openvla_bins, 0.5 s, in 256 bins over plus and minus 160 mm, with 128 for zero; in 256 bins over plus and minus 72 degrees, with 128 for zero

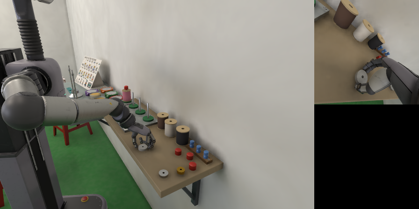R -58 167 776, 0 93 37, 100 0 0, 40, tips 13 13 104, 20 66 105, 5 66 105, -8 34 55. Base. Camera 462, -1 -93 -38

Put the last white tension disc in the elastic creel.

128 129 128 128 128 128 102 128 128 128 128 122 128 128 127 128 128 128 128 128 128 128
